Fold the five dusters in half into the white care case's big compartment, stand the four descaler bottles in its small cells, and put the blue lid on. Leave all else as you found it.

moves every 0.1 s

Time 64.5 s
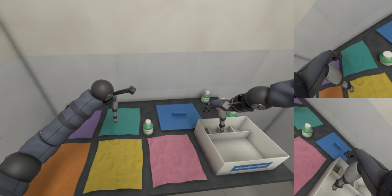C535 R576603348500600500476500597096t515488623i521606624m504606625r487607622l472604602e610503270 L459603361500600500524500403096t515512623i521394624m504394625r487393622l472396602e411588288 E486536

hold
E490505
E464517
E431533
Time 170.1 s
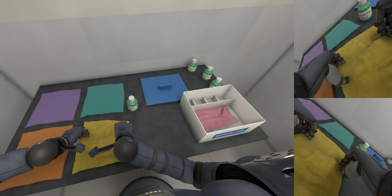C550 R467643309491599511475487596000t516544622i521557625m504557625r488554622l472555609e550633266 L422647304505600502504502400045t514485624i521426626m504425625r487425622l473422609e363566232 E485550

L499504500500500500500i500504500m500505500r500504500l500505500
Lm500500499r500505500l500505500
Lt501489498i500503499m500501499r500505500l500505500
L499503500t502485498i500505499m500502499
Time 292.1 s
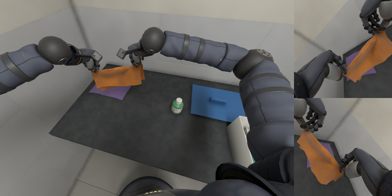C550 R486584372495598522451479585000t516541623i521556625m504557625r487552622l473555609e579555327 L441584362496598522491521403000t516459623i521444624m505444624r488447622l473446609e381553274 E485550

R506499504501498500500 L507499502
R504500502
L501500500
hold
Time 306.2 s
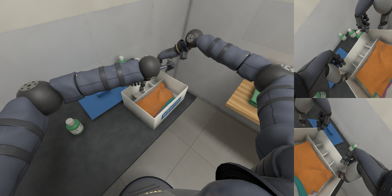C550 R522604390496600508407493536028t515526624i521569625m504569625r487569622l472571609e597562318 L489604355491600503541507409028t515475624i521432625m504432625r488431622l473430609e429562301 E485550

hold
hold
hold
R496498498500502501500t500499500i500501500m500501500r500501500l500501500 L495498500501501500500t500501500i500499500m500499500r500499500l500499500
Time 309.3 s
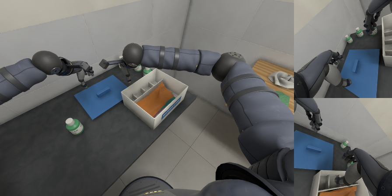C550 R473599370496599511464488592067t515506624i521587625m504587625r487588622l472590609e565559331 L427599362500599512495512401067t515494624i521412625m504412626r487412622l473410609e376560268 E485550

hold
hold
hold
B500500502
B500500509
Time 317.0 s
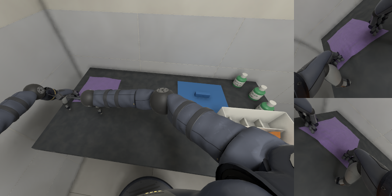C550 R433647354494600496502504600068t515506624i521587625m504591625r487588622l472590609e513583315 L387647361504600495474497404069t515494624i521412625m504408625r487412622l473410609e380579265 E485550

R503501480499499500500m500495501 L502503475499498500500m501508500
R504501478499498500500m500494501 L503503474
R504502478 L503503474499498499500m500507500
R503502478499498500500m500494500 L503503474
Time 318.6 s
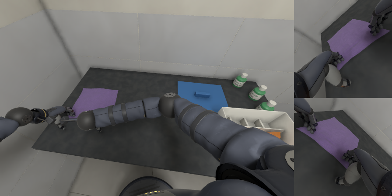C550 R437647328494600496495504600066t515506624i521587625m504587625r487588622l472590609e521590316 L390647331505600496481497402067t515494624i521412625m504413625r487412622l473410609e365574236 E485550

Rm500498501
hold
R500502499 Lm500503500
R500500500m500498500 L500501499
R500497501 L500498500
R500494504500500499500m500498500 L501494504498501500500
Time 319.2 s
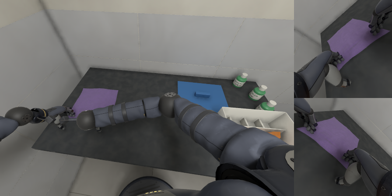C550 R437646328494600495494504600066t515506624i521587625m504586625r487588622l472590609e522590316 L391647331505600495481496402066t515494624i521412625m504415625r487412622l473410609e365574236 E485550

R500490509m500501500 L501490510m500501500
R501490515501501500500 L501490516500501500500m500498500
R502492521501501500500m500502500 L502492521m500497500
R502495525501500500500 L503495525501500500500
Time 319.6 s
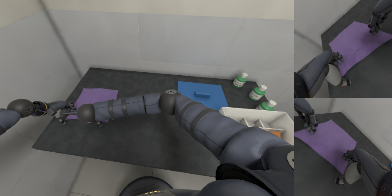C550 R437642335495600497495503600067t515506624i521587625m504587625r487588622l472590609e522588317 L391643339505600495480496402067t515494624i521412625m504413625r487412622l473410609e367574241 E485550

R502497527501500500500 L502496527502500500500
R502498527501500500500e502492505 L502498526
R502499526501500500500 L502499526501500500500
R502500526502500500500 L502500526502500500500
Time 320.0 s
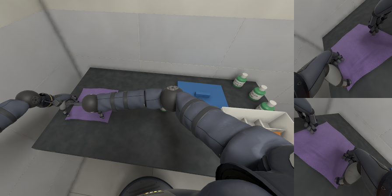C550 R438642347495600498495502600067t515506624i521587625m504587625r487588622l472590609e523585319 L392642350505600496480497402067t515494624i521412625m504413625r487412622l473410609e371576250 E485550

R502501527 L502502526
R502503527 L502503526
R502504526501500500500 L502504527501500500500
R502506523 L502506524
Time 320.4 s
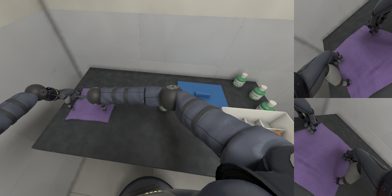C550 R439643358495600499495500600067t515506624i521587625m504587625r487588622l472590609e522584319 L393644361506600498480499402067t515494624i521412625m504413625r487412622l473410609e377579260 E485550

R501507519 L502508519
R501508513 L501508513
R501508508 L500507508
R501506504 L500506504
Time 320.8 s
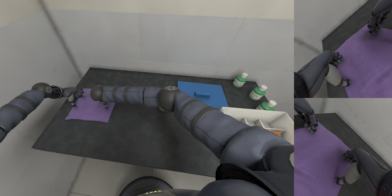C550 R440647363495600499495500600067t515506624i521587625m504587625r487588622l472590609e521584318 L393647366506600498480499402067t515494624i521412625m504413625r487412622l473410609e382581267 E485550

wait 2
Lm500498500
hold
R500502500 L500502500500500500500
R500504500501500500500 L500503500501500500500m500498501
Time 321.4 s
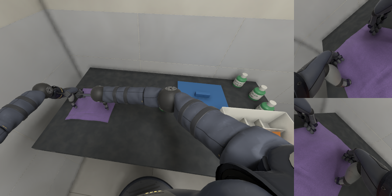C550 R440647363495600500495500600067t515506624i521587625m504587625r487588622l472590609e521585318 L393647367505600498480500402067t515494624i521412625m504413625r487412622l473410609e382582267 E485550

R500504500 L501503500
L500504500m499497501
hold
Lm499496501
Rm500501500 Lt500499500
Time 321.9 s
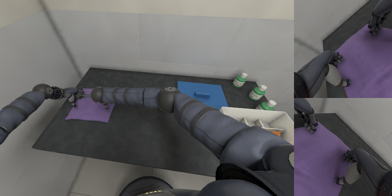C550 R439647364495600501495499600067t515506624i521587625m504588625r487588622l472590609e520585318 L393647367505600500480501402067t515495624i521412625m504414625r487412622l473410609e382582267 E485550

L500504500
Lm500495501
hold
R500504501499500500500 L500505500
Rt500506500i500495500m500495500r500495500l500495500 Lt500495500i500505500m500503500r500505500l500504500
hold
R500504500499500500500r500495500l500496500 Lt500499500i500501500m500501500r500506500l500505500
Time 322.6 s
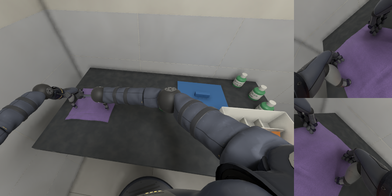C550 R439648364495600501495499600063t515507624i521584625m504587625r487585622l473585609e520585318 L393648367505600500480501402064t515494624i521416625m504414625r487415622l473414609e382582267 E485550

Rt500502500i500499500m500499500r500495500l500497500 Lt500493500i500501500m500502500r500504500l499504500
R500505500t500507500i500497500m500498500l500496500 L500506500t501488500i500503500m500504500r500503500
Rt501511500i500495500m500496500r500497500 Lt501486500i500505500
R500504500t501513500i500494500 Lt501486499r500502500
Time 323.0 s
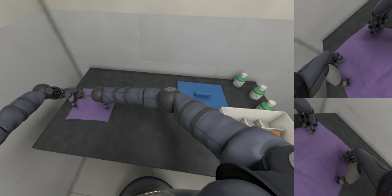C550 R439648364495600501495499600061t515509624i521581625m504587625r487580622l473582609e520585318 L393648367505600500480501402062t515492624i521418625m504414625r487419622l472418609e382582267 E485550

Rt501513499i500495500m500494500r500498500l500499500 Lt501487499i500504500m500506500r500502500l500502500
Ri500496500m500493500r500497500l500498500 Lt501488499i500504500m500507500r500503500l500503500
Rt500507499r500496500l500496500 L500505500t500493500m500507500r500504500l500504500
Rt500502500m500493500r500495500l500495500 Lt500496500m500507500r500505500l500504500
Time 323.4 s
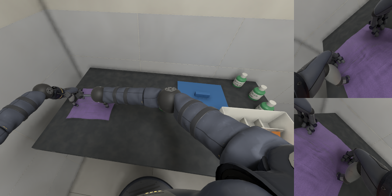C550 R439648364495600501495499600044t516521623i521575625m504585625r487577622l472579609e520585318 L393648367505600500480501402049t515483624i521423625m504416625r487422622l472421609e382582267 E485550

Rr500496500l500496500 Lt500498500l500504500
R500504499t500498501r500497500l500497500 Lt500499500m500506500r500503500
Rr500498500 Ll500502500
Rt500497500 Lt499500500i500499500
R500505499500500500500m500495500r500498500l500499500 L500506499r500501500
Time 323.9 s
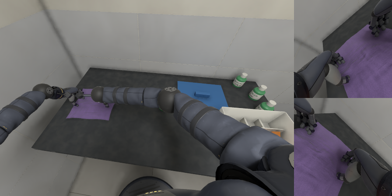C550 R439647364495600501495499600043t516521624i521574625m504583625r487572622l472574609e520585318 L393647367505600500480501402048t515483624i521423625m504418625r488427622l472425609e382582267 E485550

Rt500502500i500497500m500494500 L500506499500500500500t500496500i500501500m500505500
R500505498t500507499i500495499m500493500l500499500 Lt501491499i500504500m500506500
Rt500508499i500495499 Lt501489498i500505499m500506499
Rt500509499i500495500m500494500r500499500l500498500 Lt501488498i500505499m500506499r500502500l500502500
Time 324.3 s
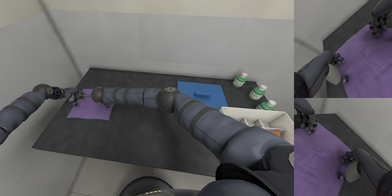C550 R439648364495600502495498600038t515523624i521571625m504580625r487571622l472574609e520585318 L393647367505600500480501402044t515482624i521425625m504421625r488427622l472425609e382582267 E485550

Ri500497500m500493500r500498500l500498500 Li500504500l500503500
Ri500497500l500497500 Lt500493500i500503500m500506500r500503500l500503500
Rm500493500r500497500l500497500 Li500503500m500506500l500503500
Rt500499500r500497500l500497500 Lt500499500m500506500r500503500l500503500
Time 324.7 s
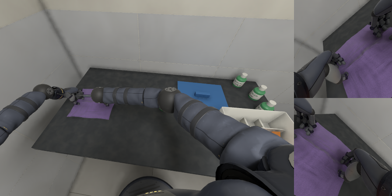C550 R439648364495600502495498600027t516530623i521567625m504578625r487569622l472571609e520585318 L393648368505600501480502402030t516472623i521430625m504423625r488430622l472428609e382582267 E485550

Rt500497501i500501500 Lt500501500i500501500m500507500r500503500l500503500
Rt500496501r500498500l500498500 Lt500502500i500499500m500506500r500503500l500503500
R500505498499501500500t500496501m500495500 L499506497t500503501
R500505497500501500500t500496501i500501501 L499507497500500499500t500503501
Rt500501500i500499500m500494500 Lt500498500i500501500m500506500
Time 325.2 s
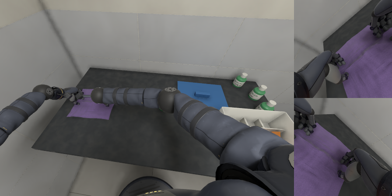C550 R439647364495600503495496600029t515528623i521568625m504576626r487566622l472568609e520585318 L393648368506600503480504402029t516473623i521430625m504427625r488434622l472432609e382583266 E485550

Rt500505499i500496499m500493499 L499508496t500494499i500504500m500506499
R500506498t500506499i500495499m500492499r500499500l500499500 Lt500494499m500506499r500501500
Lt500494499i500504500l500501500
Rt500504499i500498500r500498500 Lm500507499r500502500l500502500
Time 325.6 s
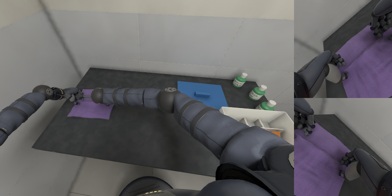C550 R439648364495600504495496600020t516534622i521563624m504574625r487565622l472567609e520585318 L393648367506600503480504402024t515471623i521435625m504427625r488434622l472432609e382583266 E485550

Rt500503499i500498500m500492499r500498500l501498500 Lt500496500r500502500
Rt499492502i500505501m500493500r500503500l501503500 Lt500499500i500499500m500506500r500502500l500502500
R500506498501500500500m500492500r500505499 L499507499500499500500t500501500i500498500
R499501501500500500500m500492500l500504500 L499501501500500500500r500502500l500502500
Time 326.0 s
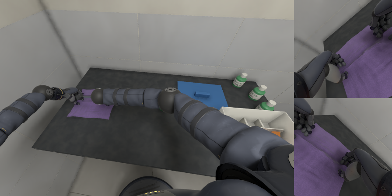C550 R439647364495600505495494600022t515531623i521567625m504570626r487568621l473569609e520586318 L393648367506600503480504402022t515470623i521434625m504432625r488437622l473435609e381583266 E485550

Rt500494501m501492499r500502500
Rt500494501m501495499 Lt500501501
Rt501495501m500500499r500499500
Rt501494501m500502500r500499500
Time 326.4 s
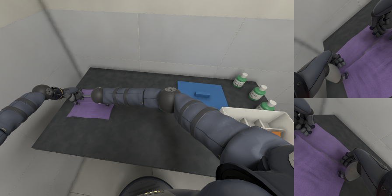C550 R439647364495600504495496600023t515528624i521568625m504565625r487569621l473570609e521585318 L393647367506600502480504402022t515471624i521434625m504433625r488438622l473436609e382583266 E485550

Rr500499500 L500502500i500501500
R500503499501500500500 L500504500r500499500l500499500
R500504499503500500500t500494501 L500505500501500500500t500502500i500499500r500496500l500497500
R500505499503500500500 Lt500503500m500499500r500494500l500494500
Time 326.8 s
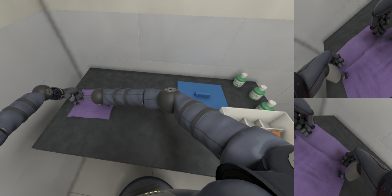C550 R439647365494600507495493600025t515527624i521568625m504567625r487568622l473570609e520586318 L393648368506600503480504402022t515471624i521434625m504433625r488436622l473434609e381583266 E485550

Rt500497501i500498500m500498500r500498500l500498500 Lt500499501i500500501m500502500r500499500l500499500
Rt500502501i500496500m500496500r500495500l500495500 Li500503501m500504500
R500505500 Lr500503500
R500505500t500499500i500501500m499500500r500495500l500495500 L500506500t500497500i500502500m500501500r500505500l500505500
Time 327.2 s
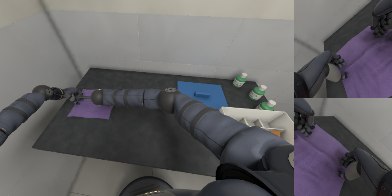C550 R439647365494600507495493600019t515529624i521564625m504563625r487564622l473566609e521586318 L393647368506600503480504402019t515470624i521436626m504437625r488436622l473434609e381583266 E485550

Rt501505499i500498500m500498500r500495500l500495500 Lt500499500i500501500m500501500r500501500l500501500
Rt501509497i500495499m500497499r500495500
Rt502512497i500493498m500496499l500497500 L499505501i500501500r500498500
hold
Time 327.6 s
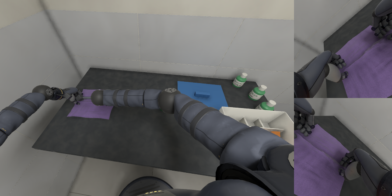C550 R439648364494600507495493600009t515536622i521560624m504561624r487559622l472561609e521586318 L393647368506600503480504402017t515470624i521437626m504437625r488437622l473435609e381583266 E485550

Ri500497499m500498499l500499500
Rl500499500
Rt500500501r500499500l500499500 Lm500499500
Rt499497501i500501501m500500501l500499500 Lt499499500
R500503500504501500500t499496502i500502501r500499500l500499500 L500506500
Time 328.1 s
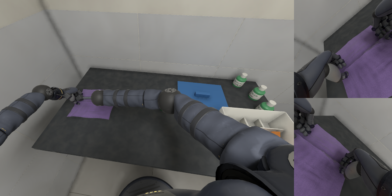C550 R439648364494600507495492600003t516541622i521558623m504560624r487558622l472560609e521586318 L393647367506600503480504402018t516470624i521437626m504437625r488436622l473434609e381583266 E485550

R500505500508501500500r500499500l500499500 L500506500501500499500t499497500i500503500m500502500r500503500l500503500
R500505500507500500500t500501500i500498500m500499500r500499500l500499500 Lt500496499i500503499m500501500r500506500l500506500
Rt500504499i500496499m500497499r500498500l500499500 Lt500498500i500502500m500501500r500502500l500502500
R500505502l500499500 Lt500497499i500502499r500505500l500505500
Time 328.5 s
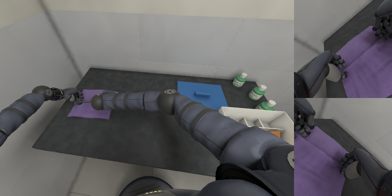C550 R439648365494599516496484599003t516541622i521558624m504559624r487557622l472559609e521587318 L393647368507600504480505402015t515469624i521440625m504438625r488440622l473438609e381583266 E485550

Rl500499500 L500505502t501492498i500504499m500502499
Rt500501500m500498500l500499500 Lt500499500i500501500m501500500r500501500l500501500
Ri499499500 Lt501494499i500502500m500501500r500501500l500501500
R501504502t500499501 Lt501490497i500503499m500502499r500501500
